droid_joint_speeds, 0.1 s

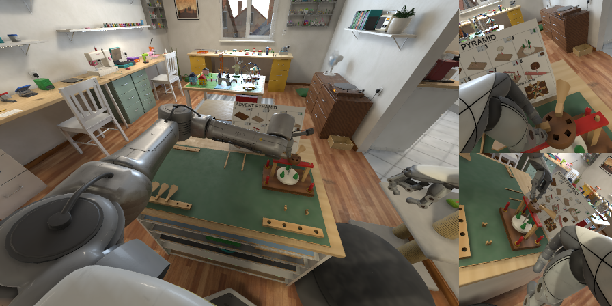R joints 76 85 -77 115 108 -44 -18, 603 -303 240, 0 0 -100, 52 85 0, 6, tips 17 35 123, 18 67 124, 7 47 80, -11 44 71. L joints 73 44 -77 108 41 -73 113, 709 46 193, 8 -32 -94, -95 -32 3, 1, tips 16 -37 135, 18 -60 135, 7 -48 68, -11 -46 60. Torso joints 721. Base. Camera 131 38 648, 66 35 -66, 47 -88 0

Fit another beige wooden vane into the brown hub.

[0.00, 0.00, 0.00, 0.00, 0.00, 0.00, 0.00, 0.94, 0.000, 0.000, 0.000, 0.000, 0.000, 0.000, 0.000, 0.000, 0.000, 0.000, 0.000, 0.000, 0.00, 0.00, 0.00, 0.00, 0.00, 0.00, 0.00, 1.00, -0.001, 0.022, 0.002, -0.010, -0.030, 0.010, 0.000, 0.000, 0.000, 0.000, 0.000, 0.000, 0.000, 0.000, 0.000, 0.00]
